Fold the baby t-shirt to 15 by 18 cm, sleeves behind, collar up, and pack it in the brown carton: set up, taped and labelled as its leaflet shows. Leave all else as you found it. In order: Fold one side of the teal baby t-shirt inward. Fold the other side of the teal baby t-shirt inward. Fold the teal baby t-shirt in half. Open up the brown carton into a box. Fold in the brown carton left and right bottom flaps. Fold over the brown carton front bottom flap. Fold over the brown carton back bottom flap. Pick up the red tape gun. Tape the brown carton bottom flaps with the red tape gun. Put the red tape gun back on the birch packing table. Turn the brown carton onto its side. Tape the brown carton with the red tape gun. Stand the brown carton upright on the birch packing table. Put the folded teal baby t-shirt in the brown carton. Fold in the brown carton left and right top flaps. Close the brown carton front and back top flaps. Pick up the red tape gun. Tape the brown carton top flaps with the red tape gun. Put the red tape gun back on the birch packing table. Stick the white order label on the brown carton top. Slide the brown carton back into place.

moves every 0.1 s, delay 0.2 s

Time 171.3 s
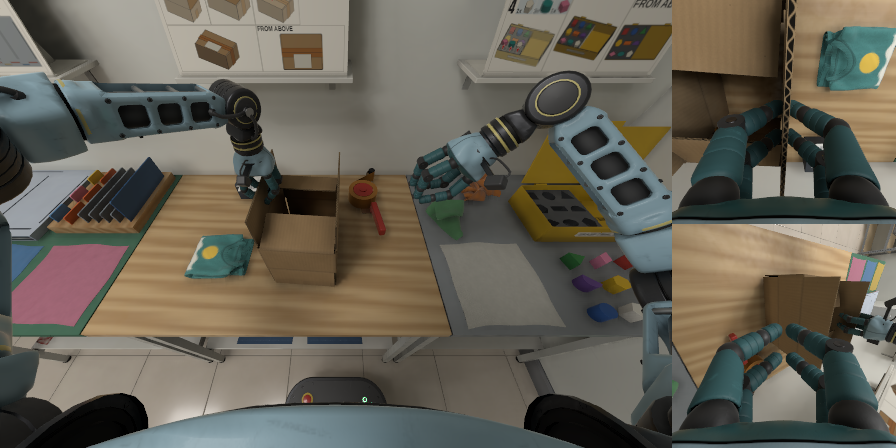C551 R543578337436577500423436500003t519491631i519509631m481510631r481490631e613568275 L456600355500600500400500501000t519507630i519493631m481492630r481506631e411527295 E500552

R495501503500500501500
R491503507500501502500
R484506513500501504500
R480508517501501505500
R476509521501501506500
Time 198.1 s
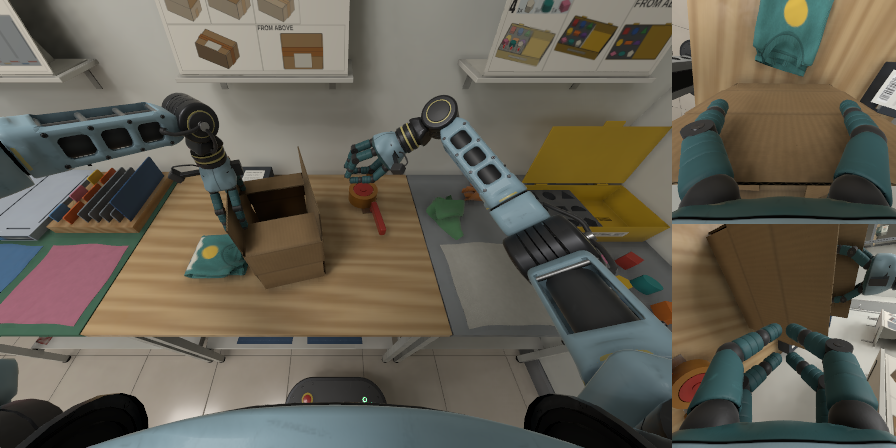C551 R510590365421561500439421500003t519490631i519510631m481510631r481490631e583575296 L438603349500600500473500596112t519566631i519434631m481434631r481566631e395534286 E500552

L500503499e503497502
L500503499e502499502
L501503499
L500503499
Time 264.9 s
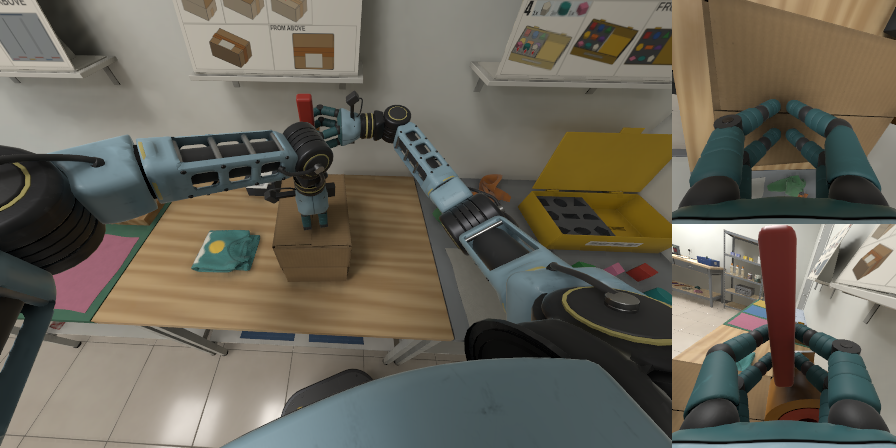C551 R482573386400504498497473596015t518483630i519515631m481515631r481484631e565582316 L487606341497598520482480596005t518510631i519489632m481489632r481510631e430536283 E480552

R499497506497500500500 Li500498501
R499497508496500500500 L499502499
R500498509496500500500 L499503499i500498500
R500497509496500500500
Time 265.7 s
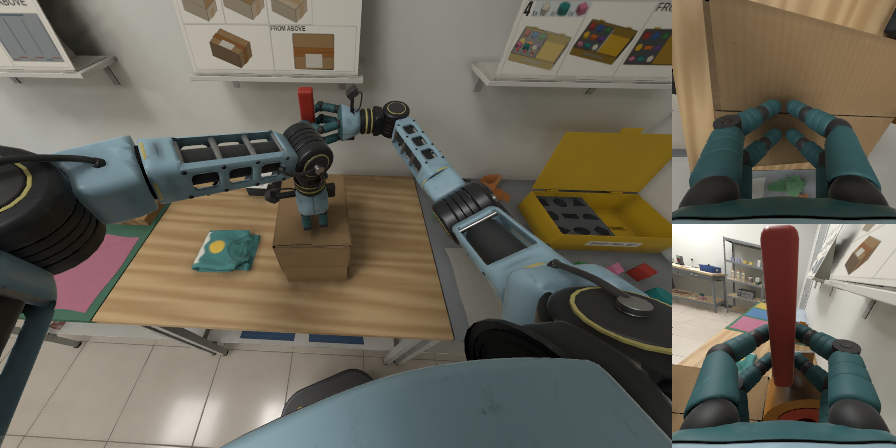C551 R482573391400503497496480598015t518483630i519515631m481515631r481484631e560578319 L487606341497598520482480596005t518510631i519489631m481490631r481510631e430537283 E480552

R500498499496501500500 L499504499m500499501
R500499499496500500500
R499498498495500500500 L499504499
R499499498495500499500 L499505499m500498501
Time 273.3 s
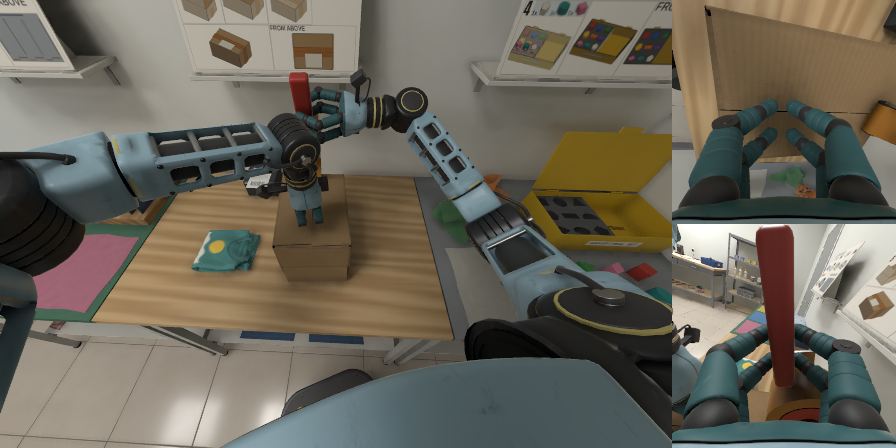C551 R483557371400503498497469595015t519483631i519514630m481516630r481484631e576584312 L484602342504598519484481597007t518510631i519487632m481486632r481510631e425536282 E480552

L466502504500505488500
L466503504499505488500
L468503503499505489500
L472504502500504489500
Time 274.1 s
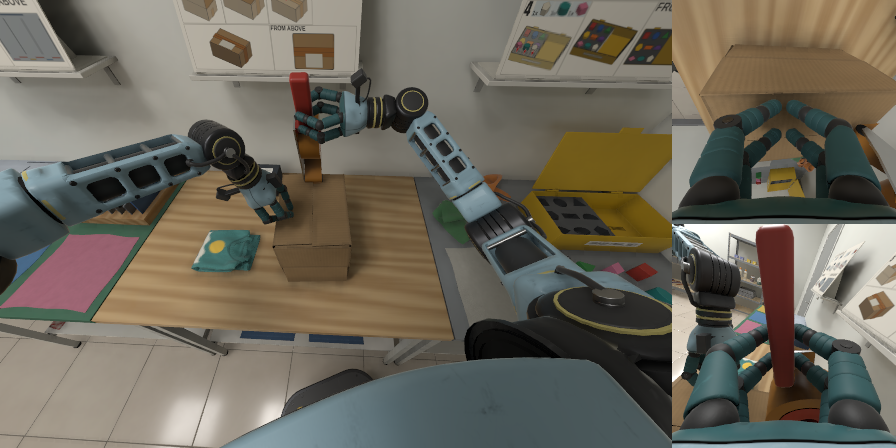C551 R483558371400503498497469595015t519483631i519514630m481516630r481484631e577584312 L467604345530594517489486598004t518510631i519490631m481490631r481510631e404544274 E480552

L494516499500501497500
hold
hold
hold
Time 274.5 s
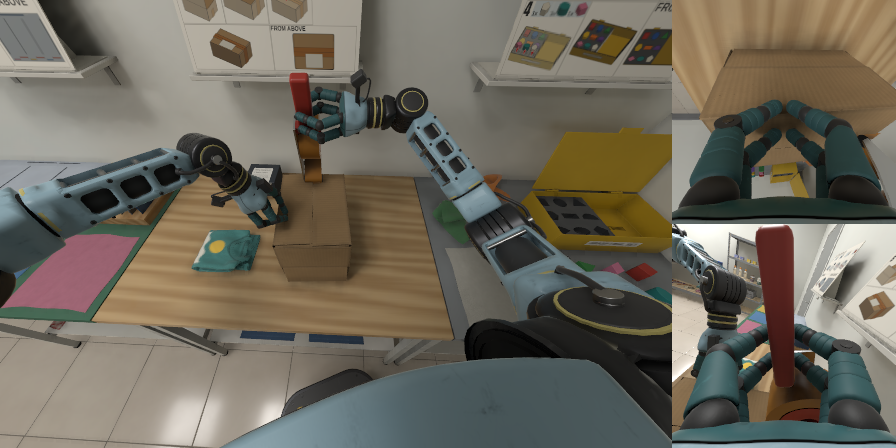C551 R483558371400503498497469595015t519483631i519514630m481516630r481484631e577584312 L463608345536592516491487599004t518510631i519490631m481490631r481510631e402549272 E480552

L500506501
hold
Lm500497502
R500501499
R500501497 Lm500496503
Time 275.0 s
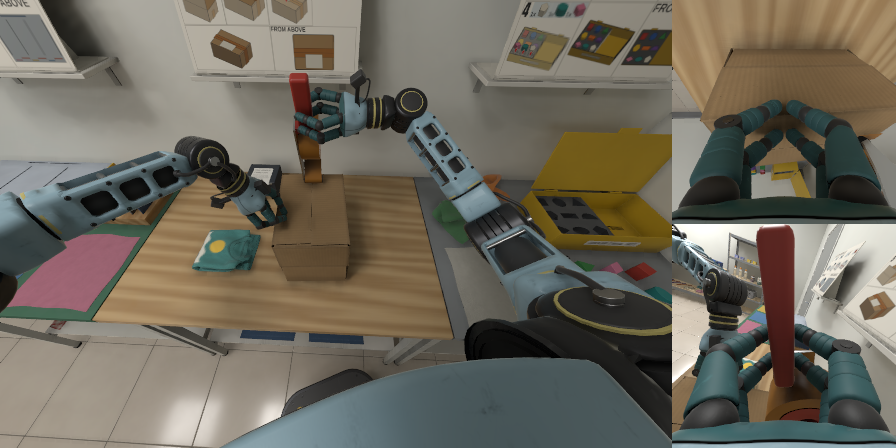C551 R483558371400503498497469595015t519483631i519514630m481515630r481484631e576584313 L463609345538591516491487599004t518510631i519490631m481492629r481510631e401550273 E480552

R500501493t500524489r500538475
R500501490500500500500
R500502487 Lm500495504
R501502485501500500500
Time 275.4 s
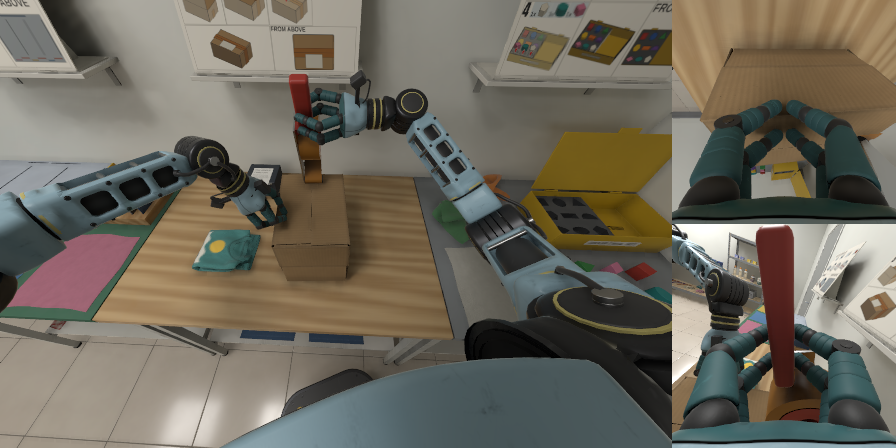C551 R483558370400503498497469595015t518483631i519514630m481516630r481484631e577585312 L463609345538591516491487599004t518510631i519490631m481492630r481510631e401550273 E480552

R500502483
R501502481 Lm500494504
R501502481500500500500
R501502481500500500500
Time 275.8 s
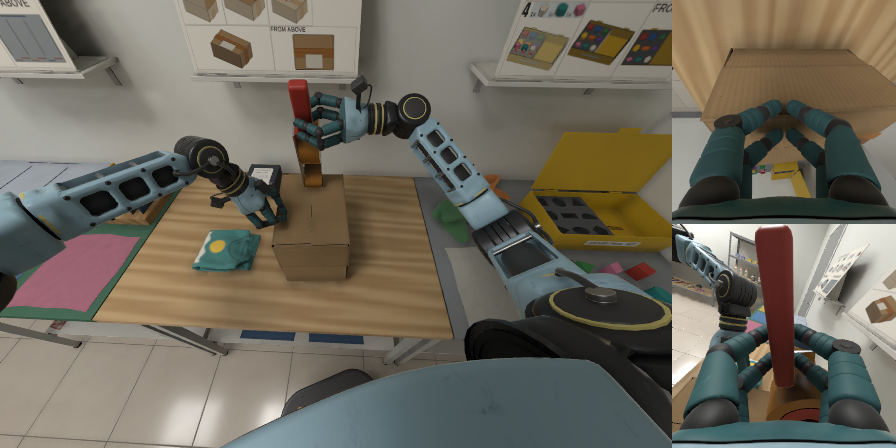C551 R483558365400503498497467594015t518483631i519514630m481516630r481484631e580586310 L463608345538591516491487599004t518510631i519490631m481492630r481510631e401550273 E480552

R500502481501500500500 Lm500493503
R500502481e513501491
R500502480e513500491 Lm500492503
R501502480500499500500
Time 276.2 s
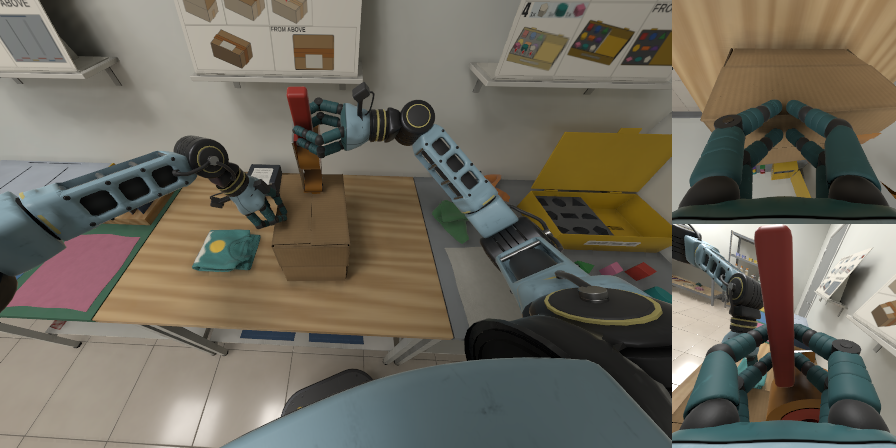C551 R483558359400503498497465594015t518483631i519514630m481516630r481484631e583587307 L463608346538591516491487599004t518510631i519490631m481492631r481510631e401550273 E480552

R501502480
R501502480500499500500
R500502481500500500500 Lm500492504
R500502481500500500500
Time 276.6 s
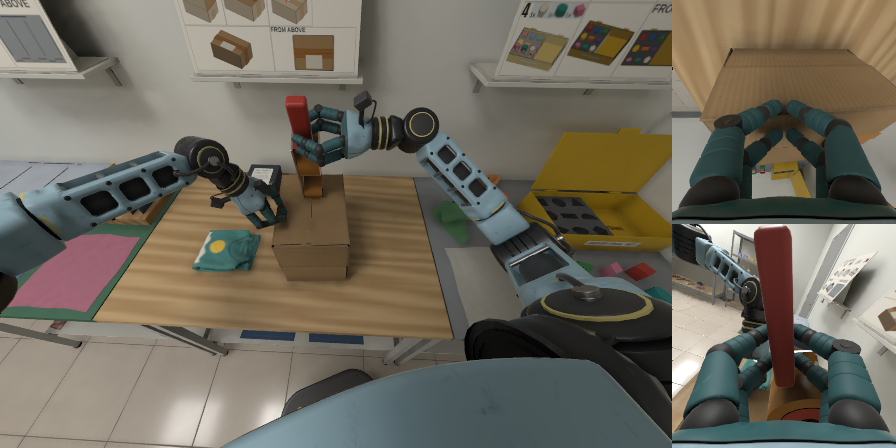C551 R484559352400503498497464593015t518483631i519514630m481516630r481485631e588588304 L463609346538591516491487599004t518510631i519490631m481491631r481510631e401550273 E480552

R500502481501500500500 Lm500491504
R501502481
R501502480
R501502481500499500500 Lm500490504
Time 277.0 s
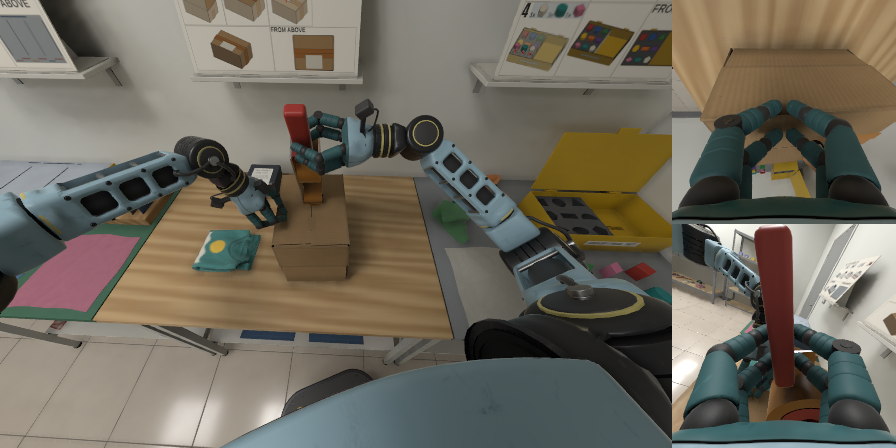C551 R484559346400503499497462593015t518483631i519514630m481516630r481485631e591588302 L463609346538591516491487599004t518510631i519490631m481491631r481510631e401550273 E480552

R500503481500499500500
R500502482i499465478r499537475
R500502483500500500500
R500502484500500500500 Lm500490504
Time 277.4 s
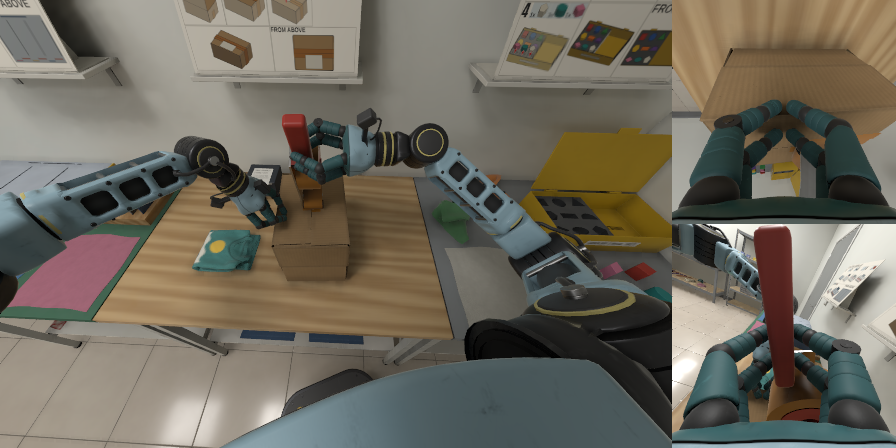C551 R484559340400503498497461592015t518483631i519514630m481516630r481485631e594588299 L463609346538591516491487599004t518510631i519490631m481491631r481510631e401550273 E480552

R500502486500500500500 Lm500489504
R500502489
R500502492
hold
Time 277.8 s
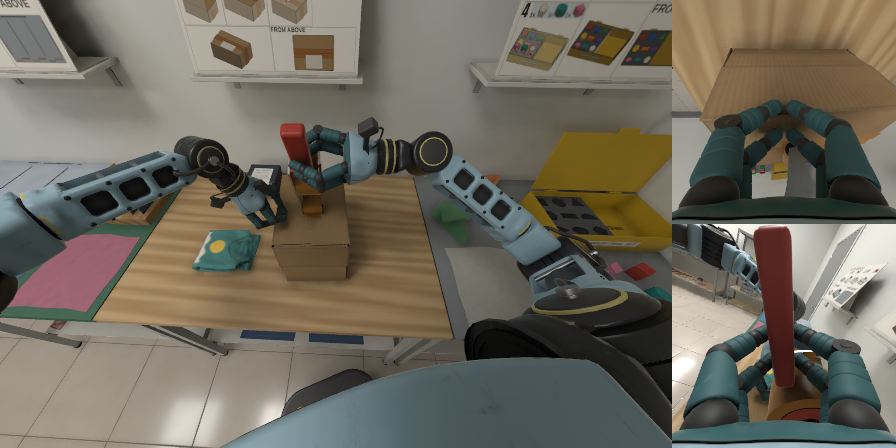C551 R484559335400503498497459591015t518483631i519514630m481516630r481485630e597588296 L463609346538591516491487599004t518510631i519490631m481491631r481510631e401550273 E480552

hold
Lm500489504
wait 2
R499501500 L500507500m500488504
R498501500 L498507500 B500500498
R496501500498499500500 L496507500m500488505 B499500496
R494501501498498500500 L494507500500498502500 B498501493
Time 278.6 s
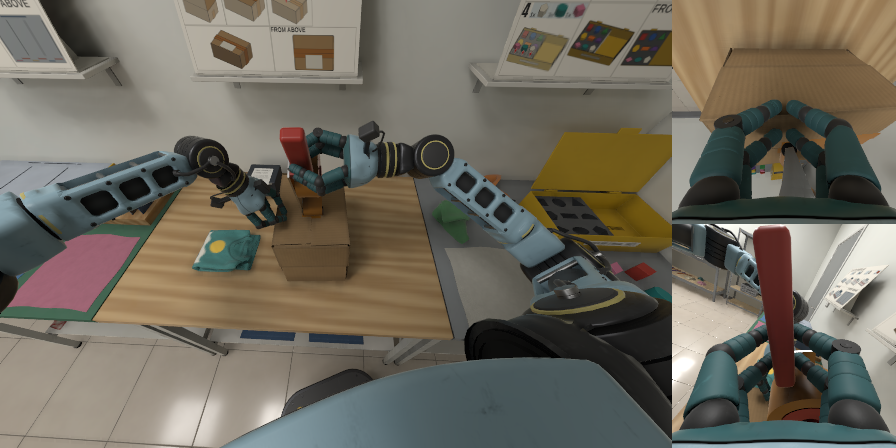C551 R484560333400503498497459591015t518483631i519514630m481516631r481485630e598587295 L463609346538591516491487599004t518510631i519490631m481491631r481510631e401550273 E480552

R492501501 L492507499 B498501491
R490501501499497500500 L490507499500497502500 B498501489
R488501502499497500500 L488507499500497501500 B497501487
R487501502499496500500 L486507499500496501500 B497502485
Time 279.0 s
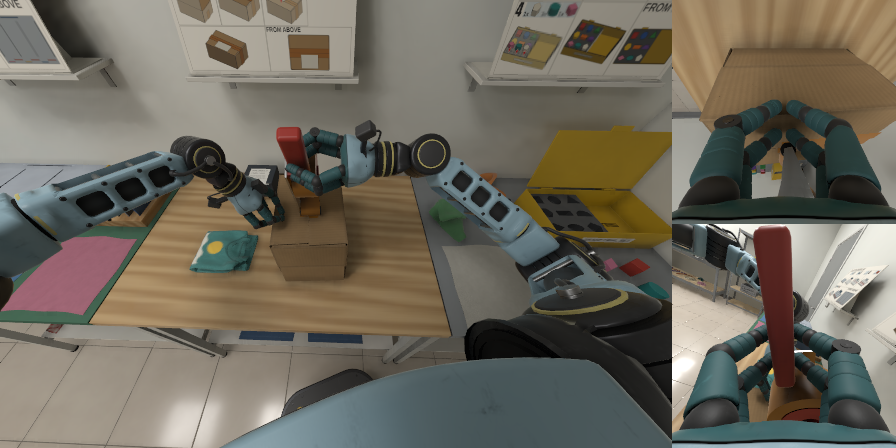C551 R483559333400503497496459591015t518483631i519514630m481516630r481485630e596588297 L461609346538591516490487599004t518510631i519490631m481491631r481510631e400550272 E480552

R485501502498496500500 L484507498500495501500m500488504 B497502483
R482501502498495500500 L482507497500495502500 B496502482
R481501502498495499500 L480507497499495502500 B496502480
R480502501499495499500 L479507496499495502500m500488504 B495503479
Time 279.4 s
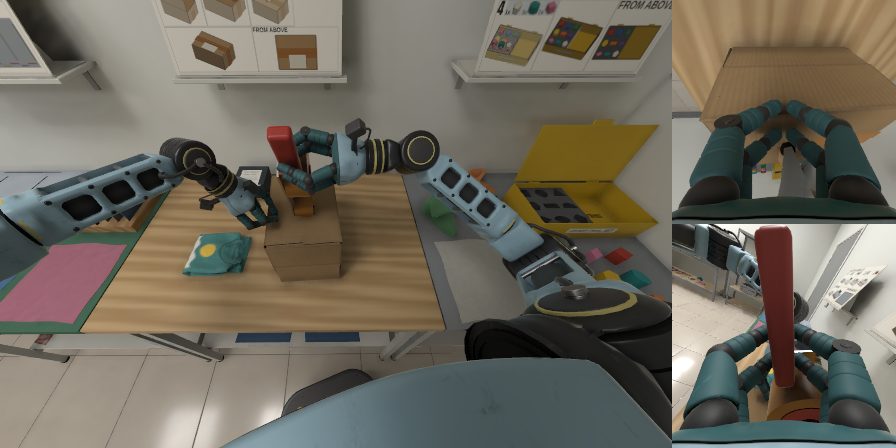C551 R479559334400503493492459591015t518483631i519514630m481516630r481485630e591589300 L456608345537591518486487598004t518510631i519490631m481490631r481510631e397550270 E480552

R479502501499495500500 L478507496499494501500 B495503477
R477502501499494500500e478501514 L476507495500494501500 B495503477
R476501500499494500500 L476507494500494502500 B495503476
R476501500498494499500 L475507494500494502500 B495503475
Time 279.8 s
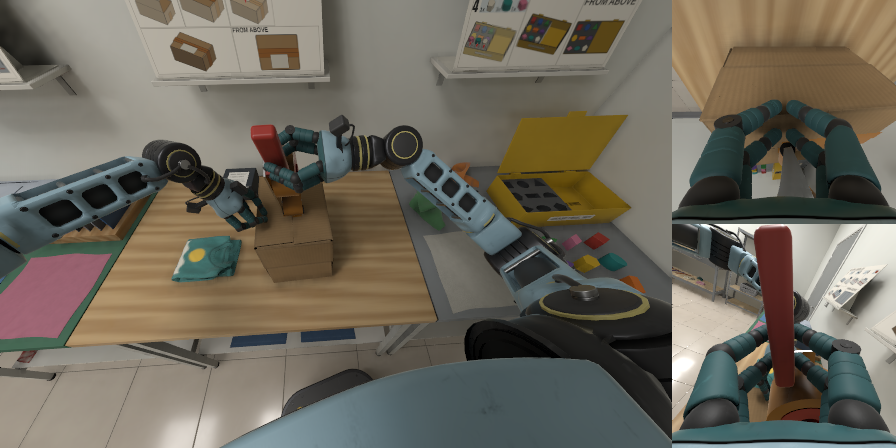C551 R472559334401503487487459590015t518483631i519514630m481516630r481485630e585591304 L449608344536591520480487597004t518510631i519490631m481490631r481510631e394549266 E480552

R475501499498494499500 L475507493499493502500 B495503475
R475501499499494499500 L475507492499493501500 B495502475
R475502499499493500500 L475507492499493501500 B495502475
R476502499499493500500 L475507492499494501500 B495503475
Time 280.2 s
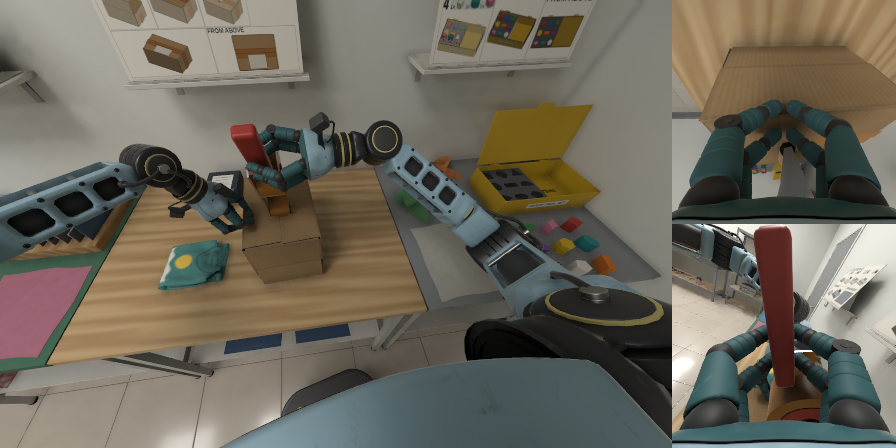C551 R465559334402503480481459589015t518483631i519514630m481516630r481485630e577590308 L441608342535591522474486596004t518510631i519490631m481490631r481510631e389549262 E480552

R477502498498494500500 L476507492500494502500e491497487 B495503475
R477502498499494499500 L476507492499494502500m500487504 B495503476
R477502497499495499500 L477507491499494502500 B495502477
R479502498499495499500 L479507492499494501500 B495503479
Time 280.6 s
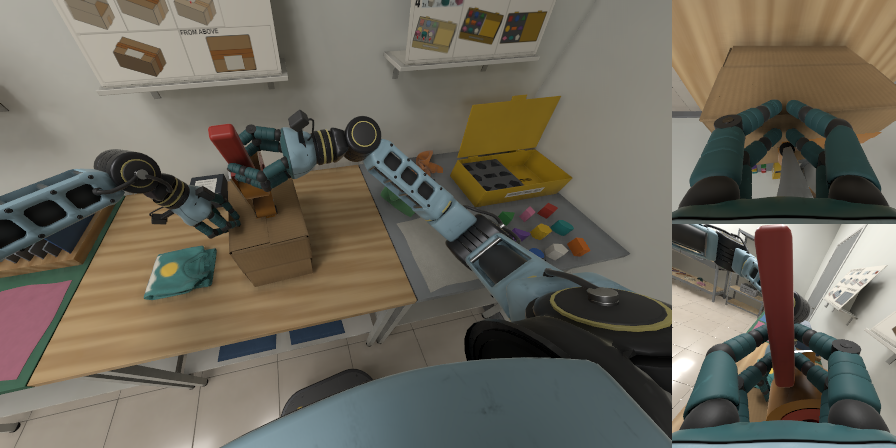C551 R457559333404503473474459587015t518483631i519514630m481516630r481485630e568590312 L433608340533591525467487593004t518510631i519490631m481490631r481510631e386549257 E480552

R479502497499495499500 L480507492499494501500 B496502480
R481502497499495499500 L482507492500495501500 B496502481
R482502497499495500500 L483507492499495502500 B496502482
R485502498499496500500 L485507493499496502500 B497502484
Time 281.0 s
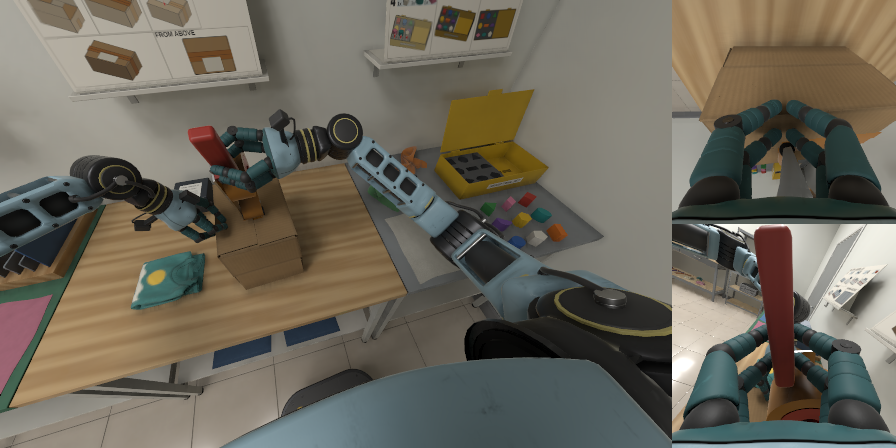C551 R450559332406504467469459586015t518483631i519514630m481516630r481485630e561590314 L426608338531591527461487591004t518510631i519490631m481490631r481510631e382548252 E480552

R486502497499497499500 L487507493499496502500 B497502487
R488501498498497499500 L489507494 B498501489
R490502498 L491507495499497501500 B498501491
R492502499499498500500 L493507496 B499501492
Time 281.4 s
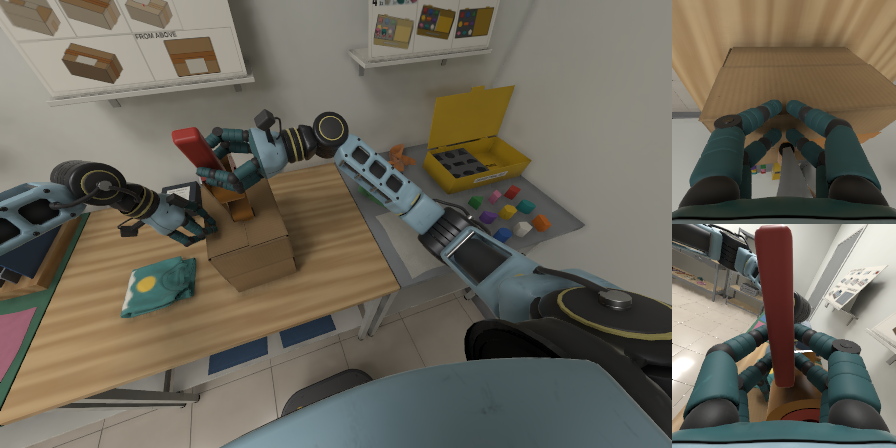C551 R445559331407503462465459584015t518483631i519514630m481516630r481485630e555589315 L420608335530591528456487589004t518510631i519490631m481490631r481510631e381548248 E480552

R495502500 L495507497499498501500 B499501495
R496502500499499499500
hold
Lm500488503
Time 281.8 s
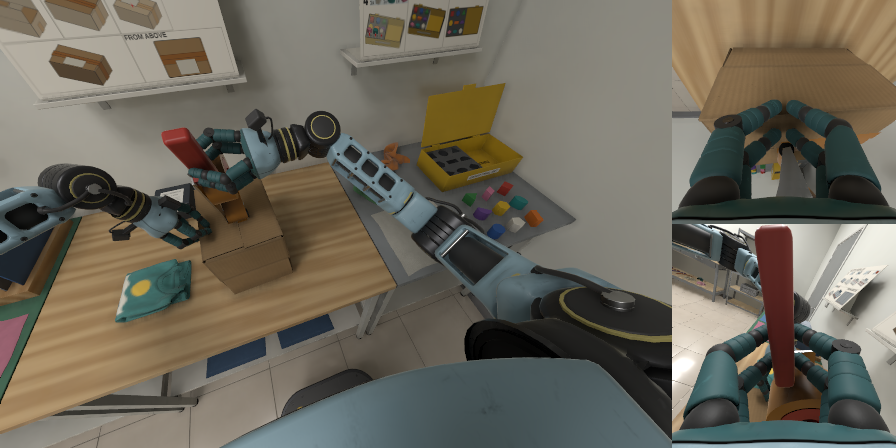C551 R442559330408503460463459583015t518483631i519514630m481516630r481485630e552588315 L417608334529591529454487588004t518510631i519490631m481490631r481510631e379548246 E480552

hold
Rt501525488i499465478m499461474r499537475
R500502500 Lm500489504
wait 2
Lm500489505
hold
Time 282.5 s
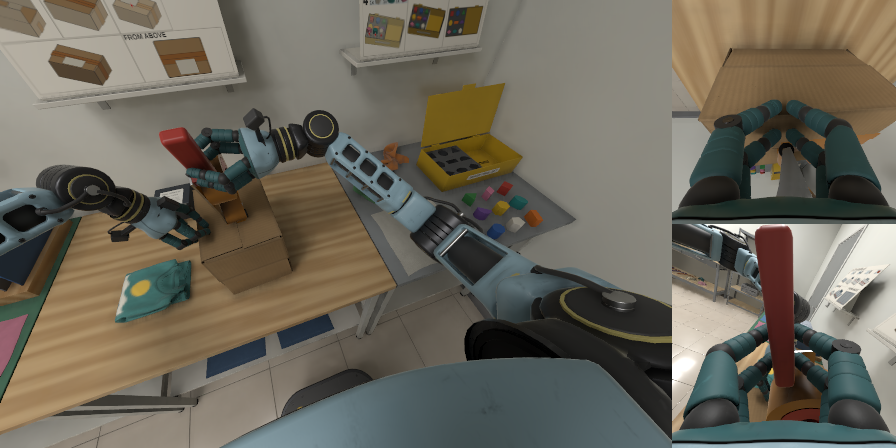C551 R442559330408504460462459583015t519483631i519514630m481516630r481485630e552588315 L417609334529591529454487588004t518510631i519490631m481490630r481510631e379548245 E480552

hold
R500499500500500500500 L500500500500500500500 E508500
E532500
E563500
E587500
R501500499 Lm500491503 E592500
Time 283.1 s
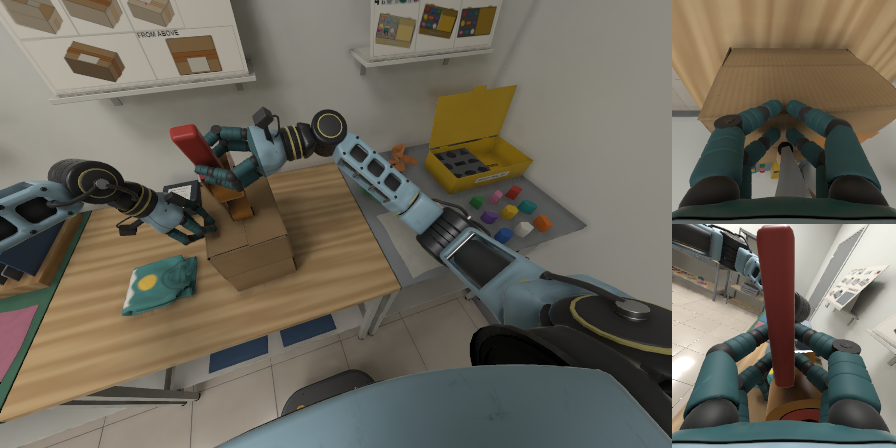C551 R448559333406504466467458585015t519483630i519515631m481516630r481484631e557588311 L423608338532591527459487590004t518510631i519490631m481488632r481510631e381548251 E483552

Lm500492502 E573500
hold
Lm500493502
hold
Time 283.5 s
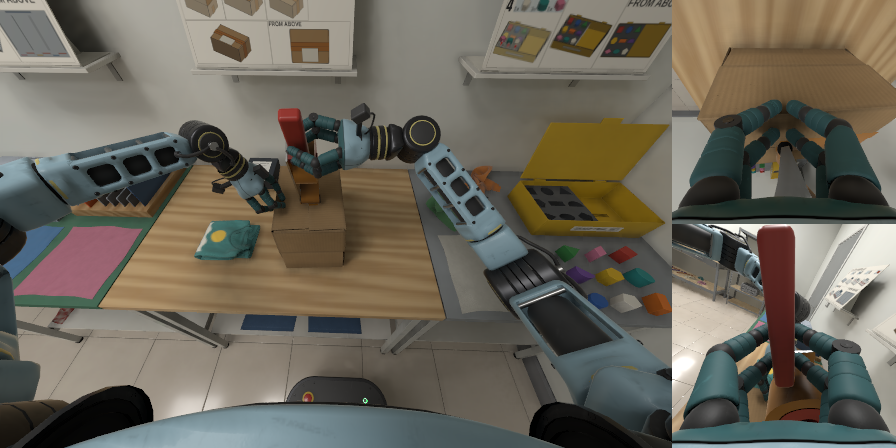C551 R485559345400504500498459591015t519483630i519515631m481516630r481484631e580588287 L464608358539591515492487599004t518510631i519490631m481488633r481510631e394548291 E503552

Lm500494502
Lm500494501
hold
Lm500495501
R500500497500500500500
R500501495 L501502498
R501501492501500500500 Lm500496501
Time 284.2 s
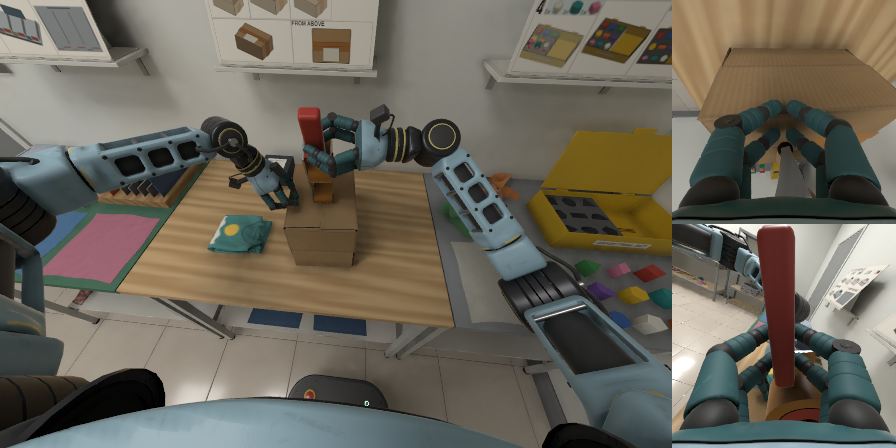C551 R490559345400504504502459591015t519483630i519515631m481516630r481484631e582588284 L469608359539591513496487599004t518510631i519490631m481488632r481510631e396548295 E506552

R501502489
R501502487501500500500 L501502499m500496501
R500503485501500500500
R500503484501500500500 L501503499m500497501
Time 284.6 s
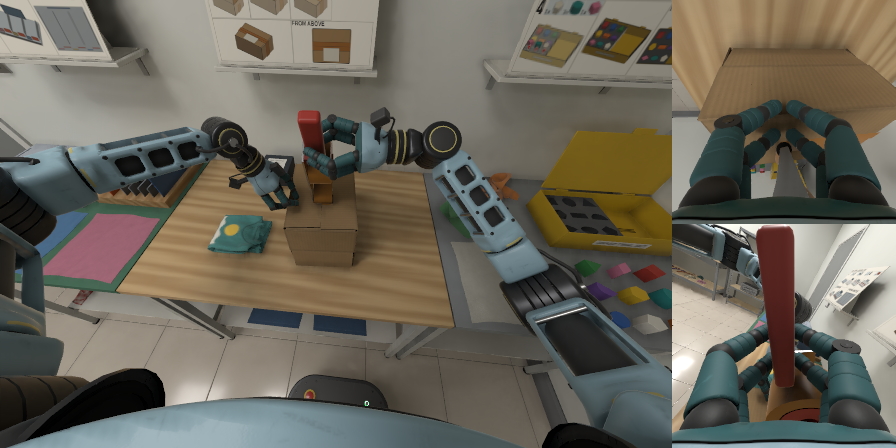C551 R490559343400504504502457590015t519483630i519514631m481516630r481485630e583589283 L469608359539591513496487599004t518510631i519490631m481489631r481510631e396548295 E506552

R500504482501499500500
R501505481501499500500
R501505481501499500500 L500504499m500497502
R501506481501500500500
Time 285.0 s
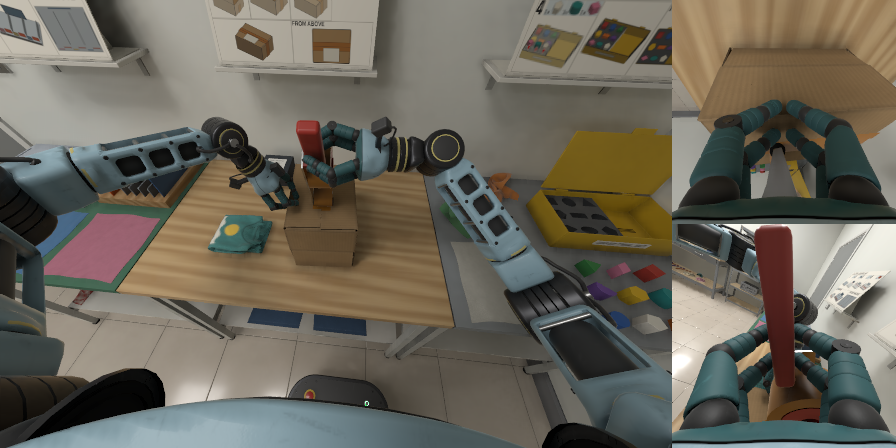C551 R490560339400504504502455589015t519483630i519514630m481516631r481485630e585591280 L469608359539591513496487599004t518510631i519490631m481489631r481510631e396548295 E506552

R501505481501500500500i499465478m499461474r499536476 Lm500497502
R500505481501500500500
R500505482501500500500
R500505482501500500500
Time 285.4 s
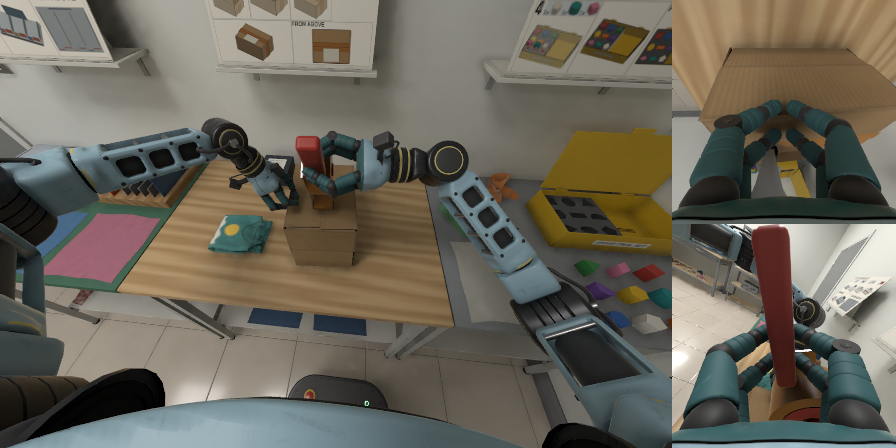C551 R490561333400503504502451587015t519483630i519514630m481517631r481485630e588593277 L469609359540591513497487599004t518510631i519490631m481490631r481510631e396548296 E506552

R500505482501499500500
R500505482501499500500
R500505483502499500500
R499505483502500500500
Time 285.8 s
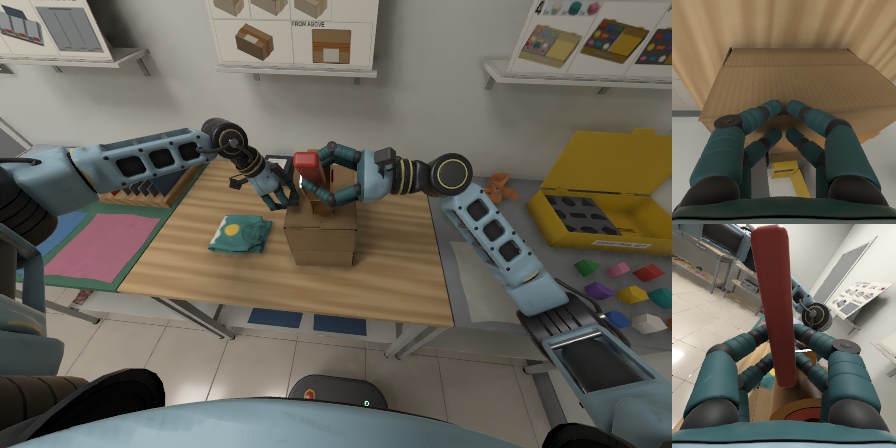C551 R490563327400503505502448585015t518483630i519514630m481517631r481486630e590595274 L469609359540591513497487599004t518510631i519490631m481490631r481510631e396548296 E506552

R499505482502500500500i499465478m499460473r499535477
R500505481501500500500 Lm500497503
R500506481502500500500
R500506481502499500500
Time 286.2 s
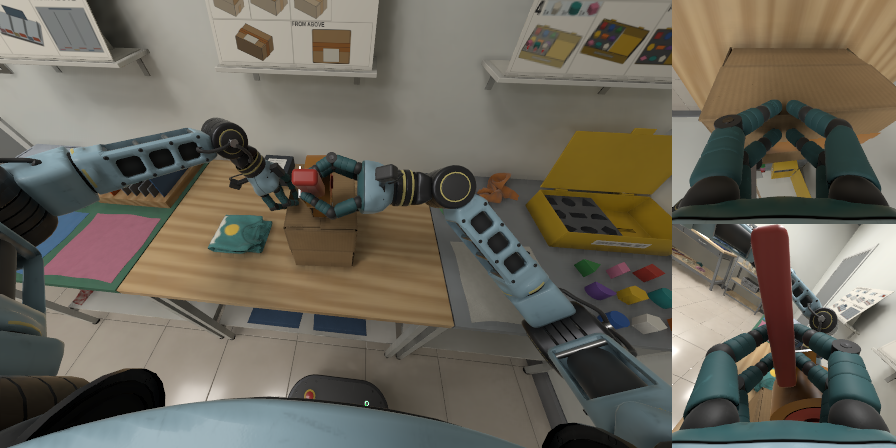C551 R490564322400503505502443582015t518483630i519514630m481517631r481486630e592597270 L469609359540591513497487599004t518510631i519490631m481490631r481510631e396548296 E506552

R500506482502499500500e509502489 Lm500496502
R500506482502499500500
R500506482502500500500
R500507483502500500500
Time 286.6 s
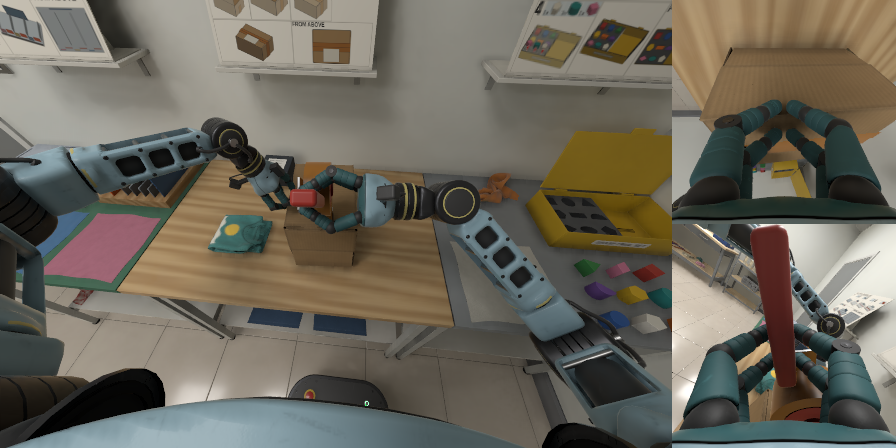C551 R490565316400503505502439579015t518483630i519514630m481517631r481486630e594598267 L469608359540591513497487599004t518510631i519490631m481490632r481510631e396548296 E506552

R500506484502500500500
R500506485501500500500
R500506486501500500500 Lm500496501
R500506487501499500500
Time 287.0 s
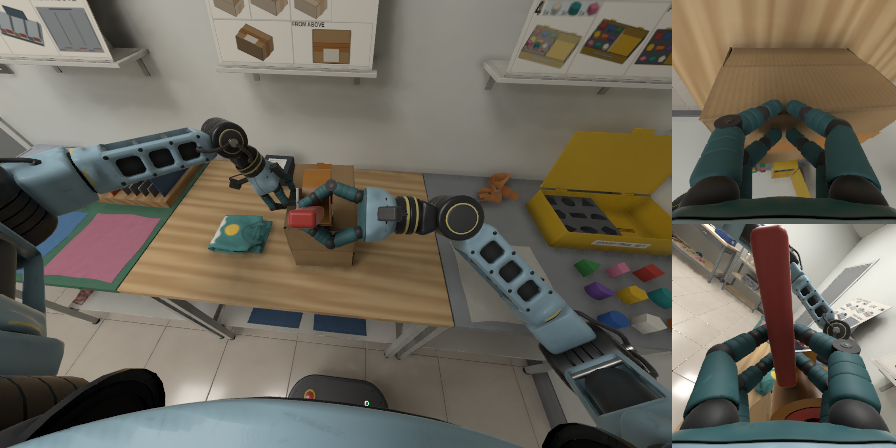C551 R490567310400502505502435576015t518483630i519514630m481517631r481486630e597599263 L469608359540591513497487599004t518510631i519490631m481490632r481510631e396548296 E506552

R500506488502499500500
R500506489503499499500
R500507490505500499500
R500507491505500500500
